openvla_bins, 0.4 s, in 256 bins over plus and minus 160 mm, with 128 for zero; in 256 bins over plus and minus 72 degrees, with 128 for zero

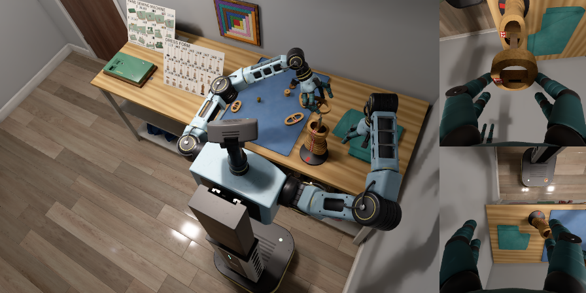R 502 -9 1102, 16 50 85, -85 -37 37, 112, tips 19 -66 131, 19 66 131, -19 66 131, -19 -66 131. L 412 -177 1303, 57 70 43, 65 -70 30, 62, tips 20 41 131, 19 -37 131, -19 -47 131, -19 47 131. Base. Camera 1504, -16 -50 -85

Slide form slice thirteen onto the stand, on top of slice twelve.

128 128 128 128 128 128 255 128 128 128 128 128 128 128 128 128 128 128 128 131 131 127 128 129 129 108 128 128 128 128 128 128 128 128 128 128 128 128 128 128 128
